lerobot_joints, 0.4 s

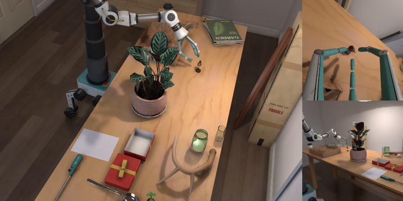R joints 25 -12 -30 65 -26 -59 122, 734 12 103, 68 -6 -73, 8 -98 15, 44, tips 0 -30 199, 24 14 199, -24 14 199. Torso joints 501. Base. Camera 1065 -1511 1270, -26 65 -72, 91 41 4
{"j1.pos": 24.9, "j2.pos": -11.8, "j3.pos": -30.1, "j4.pos": 65.0, "j5.pos": -25.9, "j6.pos": -59.1, "j7.pos": 121.6, "grip.pos": 25, "thumb_x.pos": 0.0, "thumb_y.pos": -30.2, "thumb_z.pos": 198.7, "index_x.pos": 24.2, "index_y.pos": 14.4, "index_z.pos": 198.5, "middle_x.pos": -23.9, "middle_y.pos": 13.7, "middle_z.pos": 198.9, "t1.pos": 501.3, "forward.pos": 0.0, "left.pos": 0.0, "turn_left.pos": 0.0}

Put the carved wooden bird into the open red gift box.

{"j1.pos": 31.2, "j2.pos": -14.0, "j3.pos": -29.8, "j4.pos": 47.3, "j5.pos": -30.1, "j6.pos": -51.1, "j7.pos": 132.3, "grip.pos": 28, "thumb_x.pos": 0.0, "thumb_y.pos": -31.6, "thumb_z.pos": 199.2, "index_x.pos": 26.8, "index_y.pos": 15.9, "index_z.pos": 199.0, "middle_x.pos": -26.8, "middle_y.pos": 15.4, "middle_z.pos": 199.5, "t1.pos": 501.3, "forward.pos": 0.0, "left.pos": 0.1, "turn_left.pos": 0.0}
